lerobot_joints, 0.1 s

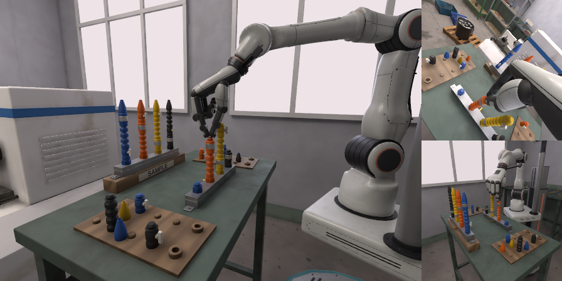R joints -49 -11 109 -17 53 -9, 389 400 1012, -1 0 -100, 71 71 -1, 0, tips 21 58 177, 23 76 179, 9 62 97, -14 58 86, -30 57 78. Torso joints 352. Base. Camera -70 804 1108, 73 -65 -20, -66 -75 1
{"j1.pos": -49.0, "j2.pos": -10.6, "j3.pos": 109.1, "j4.pos": -16.8, "j5.pos": 52.6, "j6.pos": -8.5, "grip.pos": 0, "thumb_x.pos": 21.2, "thumb_y.pos": 58.4, "thumb_z.pos": 176.7, "index_x.pos": 23.2, "index_y.pos": 76.0, "index_z.pos": 178.7, "middle_x.pos": 9.2, "middle_y.pos": 62.4, "middle_z.pos": 97.0, "ring_x.pos": -14.4, "ring_y.pos": 57.9, "ring_z.pos": 85.9, "little_x.pos": -30.4, "little_y.pos": 56.8, "little_z.pos": 77.8, "t1.pos": 351.6, "forward.pos": 0.0, "left.pos": 0.0, "turn_left.pos": 0.0}

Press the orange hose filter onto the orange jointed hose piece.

{"j1.pos": -48.9, "j2.pos": -10.6, "j3.pos": 109.3, "j4.pos": -16.7, "j5.pos": 52.3, "j6.pos": -8.5, "grip.pos": 0, "thumb_x.pos": 21.4, "thumb_y.pos": 62.7, "thumb_z.pos": 175.5, "index_x.pos": 24.1, "index_y.pos": 73.1, "index_z.pos": 177.7, "middle_x.pos": 9.2, "middle_y.pos": 62.1, "middle_z.pos": 97.7, "ring_x.pos": -14.7, "ring_y.pos": 58.0, "ring_z.pos": 86.2, "little_x.pos": -29.3, "little_y.pos": 56.7, "little_z.pos": 78.5, "t1.pos": 351.6, "forward.pos": 0.1, "left.pos": 0.0, "turn_left.pos": 0.0}
